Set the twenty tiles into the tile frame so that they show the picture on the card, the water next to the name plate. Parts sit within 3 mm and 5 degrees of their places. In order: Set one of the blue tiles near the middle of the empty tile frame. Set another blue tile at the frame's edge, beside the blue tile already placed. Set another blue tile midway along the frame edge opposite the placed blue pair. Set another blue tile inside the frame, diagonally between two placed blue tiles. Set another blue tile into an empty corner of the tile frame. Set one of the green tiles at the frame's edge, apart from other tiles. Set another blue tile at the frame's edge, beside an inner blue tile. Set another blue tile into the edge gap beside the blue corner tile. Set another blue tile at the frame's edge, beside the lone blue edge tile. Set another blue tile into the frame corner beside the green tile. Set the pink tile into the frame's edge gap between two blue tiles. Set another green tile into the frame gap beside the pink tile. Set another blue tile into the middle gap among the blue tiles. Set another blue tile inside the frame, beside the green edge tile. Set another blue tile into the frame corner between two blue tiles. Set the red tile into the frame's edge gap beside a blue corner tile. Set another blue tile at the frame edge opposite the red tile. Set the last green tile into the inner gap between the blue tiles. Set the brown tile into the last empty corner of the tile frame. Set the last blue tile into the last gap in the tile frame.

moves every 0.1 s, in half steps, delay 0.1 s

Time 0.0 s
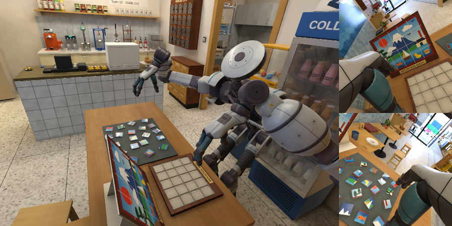C528 R468603517500600499415499448119t521486652i530630654m506630655e497608630 L544606377500600500585500552119t522514652i530370654m506370654e658608349

hold
R500498500 L500498500
R500490500e498498496 L500490500e493502500
R502480501e497492493 L500480500e489500502
R502470501e499484494 L502470501e489490502
R500464500e499474494 L502462501e490480503
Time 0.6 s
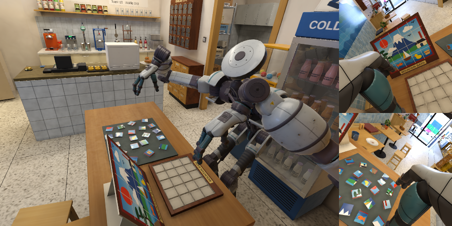C528 R468599517500600499415499448119t521486652i530630654m506630655e496606629 L544602377500600500585500553119t522514652i530370654m506370654e657607349

R500456500e499468492 L502456501e488474504
R500448500e497464490 L500448500e488470504
R500442500499500502500e496462488 L500444500e485468504
R500444500e497460490 L500446500499500502500e488466504
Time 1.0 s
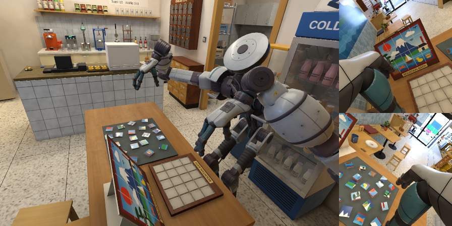C528 R469590517499600499415499448119t521486652i530630654m506630655e496598626 L545592378500600500585500552119t522514652i530370654m506370654e654600350

R500460500e499466494 L500460500e494468505
R502460501e499464494 L500460500e494468505
R501456498e501460496 L500454500e492464504
R500456500e502458497 L500458500e495464504
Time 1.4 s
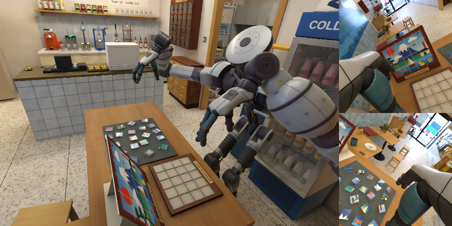C528 R469578517499600499415498448119t521486652i530630654m506630655e495590625 L545581378499600500585501553119t522514652i530370654m506370654e652593351

R500458500e502460497 L500458500e495464504
R500458500e503460500 L500458500e495462504
R500460500e501462498 L500458500e497464505
R500458500e502460497 L500456500e497464505
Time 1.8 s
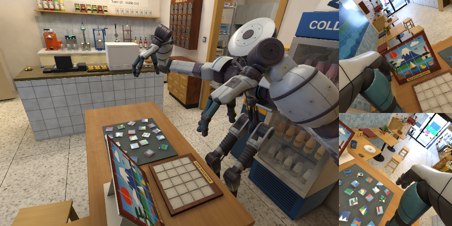C528 R469569517499600499415498448119t521486652i530630654m506630655e496582625 L545572378499600500585501552119t522514652i530370654m506370654e651586352

R500452500e504456498 L500454500e497460505
R502450501e504454501 L500454500e499458504
R502456501e506456502 L502456501e501460506
R502458501e508456503 L502456501e501458506
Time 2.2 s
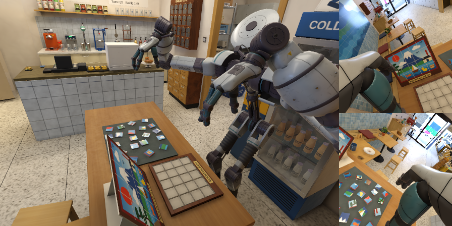C528 R469559517499600499415498448119t521486652i530630654m506630655e497572625 L545562378499600500585501552119t522514652i530370654m506370654e651577353

R500456500e508454503 L502454501e503458507
R500454500e508452503 L502454501e503456507
R500454500499500502500e508454503 L500456500499500502500e504458508
R502460501e509458504 L500460500e504462508
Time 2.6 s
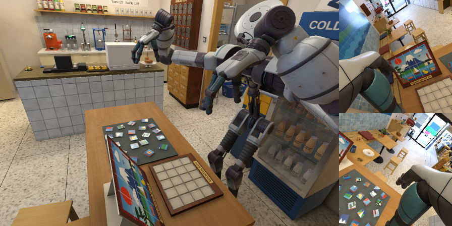C528 R469551517499600499415498448119t521486652i530630654m506630655e498562625 L545553378499600499585501552119t522514652i530370654m506370654e652568354

R502464501e510460503 L500462500e504462508
R500464500e510458503 L500464500e505462511
R501462498e513456502 L500462500e504462512
R501462498e515452503 L500462500e505460513
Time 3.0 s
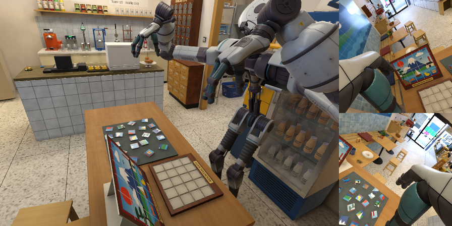C528 R469543517498600498415498448119t521486652i530630654m506630655e501553626 L545545378498600499585502552119t522514652i530370654m506370654e652560356

R498470499e517456504 L500470500e507464515
R498480499501500498500e518462505 L498482499501500498500e511470515
R497490498e514474505 Le505482513
R497502498501500498500e508490503 L497504498500500497500
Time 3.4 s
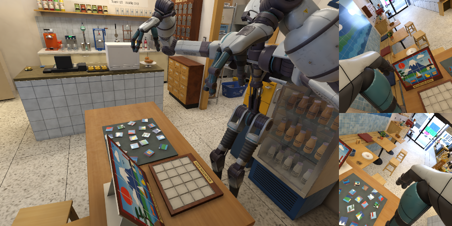C528 R469536517499600499415498448119t521486652i530630654m506630655e504545627 L545538378499600500585501552119t522514652i530370654m506370654e654553359

R496512499
L497498498
hold
hold
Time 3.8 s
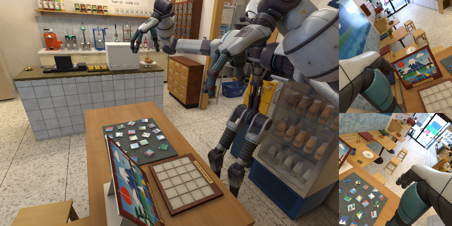C528 R468538517500600499415500448119t521486652i530630654m506630655e504545627 L544541377500600500585500552119t522514652i530370654m506370654e654554360

L503494502
B505499507
B517496523
B529494541
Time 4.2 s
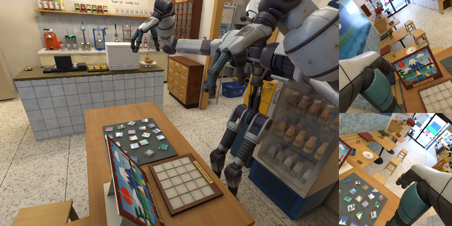C528 R468537515499600499416499446119t521486652i530630654m506630655e499545622 L546540376500600499584501554119t522514652i530370654m506370654e656554359

B537493550
B536493548
B527495536
B513498518
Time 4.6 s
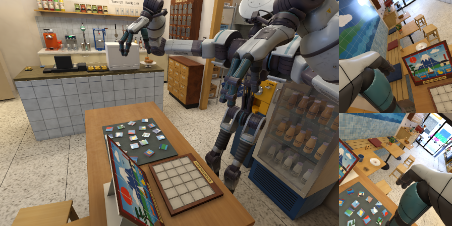C528 R455539483501600500424500435119t521486652i530630654m506630655e474545596 L551541357501600500576500565119t522514652i530370654m506370654e665554357

hold
hold
hold
hold
